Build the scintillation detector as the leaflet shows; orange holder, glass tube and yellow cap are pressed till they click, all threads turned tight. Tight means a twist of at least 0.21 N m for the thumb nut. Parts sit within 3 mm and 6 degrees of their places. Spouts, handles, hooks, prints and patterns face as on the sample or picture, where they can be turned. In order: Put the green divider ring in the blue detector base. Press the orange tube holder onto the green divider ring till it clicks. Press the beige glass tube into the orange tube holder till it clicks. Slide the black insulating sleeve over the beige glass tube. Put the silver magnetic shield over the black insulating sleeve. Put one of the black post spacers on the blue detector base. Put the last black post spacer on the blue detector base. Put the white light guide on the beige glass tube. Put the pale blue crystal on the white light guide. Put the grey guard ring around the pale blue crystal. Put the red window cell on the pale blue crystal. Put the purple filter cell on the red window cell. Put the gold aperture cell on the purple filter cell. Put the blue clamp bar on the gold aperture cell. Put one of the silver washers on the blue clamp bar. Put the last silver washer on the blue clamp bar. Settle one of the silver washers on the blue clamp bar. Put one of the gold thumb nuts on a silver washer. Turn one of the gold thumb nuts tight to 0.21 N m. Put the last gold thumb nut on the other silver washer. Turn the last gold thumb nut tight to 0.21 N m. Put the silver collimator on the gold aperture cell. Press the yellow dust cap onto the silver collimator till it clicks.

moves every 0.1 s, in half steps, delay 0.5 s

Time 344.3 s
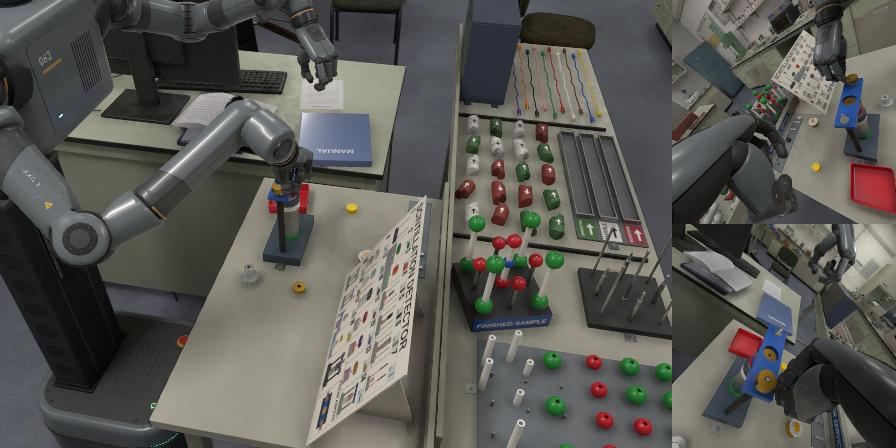C541 R477684485500600501535499594000t518545620i524554625m506547622r486543556e397662421 L489661555500600499437500577011t517473607i526435609m506456575r487460566e404648616

R454500530t499498500m500503501r500498503
R468504539t499499500i500499500m500504502r500498504 L499502509
R478508541t499499500r500499504
R492508542i500499499
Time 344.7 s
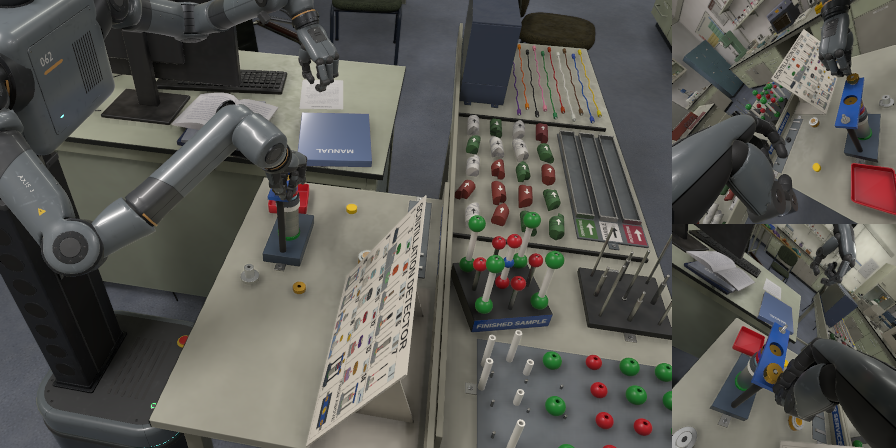C541 R473684481500600501536499593000t517544621i524552625m506547623r486544555e393664418 L490661554500600500437500577011t517473607i526435609m506456575r487460566e404648616

R508508539i500499499m500508504
R527506532t499500499i500499499 L504502500
R541506522
R548504510r500500501
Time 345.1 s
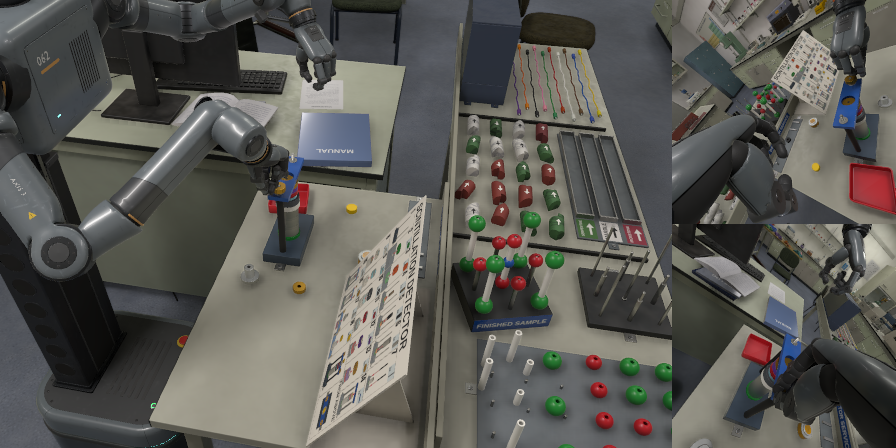C541 R464683486500600501535499594000t518540622i524553626m506543620r487542558e389666417 L488661555500600499437501577011t517473607i526435609m506456575r487460566e404648616

R545504500t500499501m500501502 L505502496
R538502486t499502500i500496499m500499500 L502500494
R532502473t500507497i499492497m500495497r500500499
R522502462t500511495i499489496m500493496r500500498
